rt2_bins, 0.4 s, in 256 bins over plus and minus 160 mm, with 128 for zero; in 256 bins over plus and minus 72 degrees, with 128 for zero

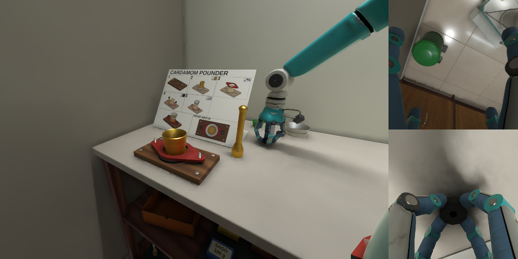R 350 -591 20, -1 0 -100, 84 54 -1, 26, tips 0 -19 122, 19 0 123, 0 20 123, -20 0 123. L 352 319 320, 0 0 -100, 0 -100 0, 126, tips 0 73 123, 73 0 123, 0 -73 123, -73 0 123. Base. Head -40 23. Camera 148 -60 268, 71 -59 -39, -64 -77 0

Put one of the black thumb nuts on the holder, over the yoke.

0 128 128 176 128 128 128 233 128 128 129 129 128 129 128 129 129 128 128 128 128 128 128 128 128 128 0 128 128 128 128 128 128 128 128 128 128 128 128 128 128 128 128 128
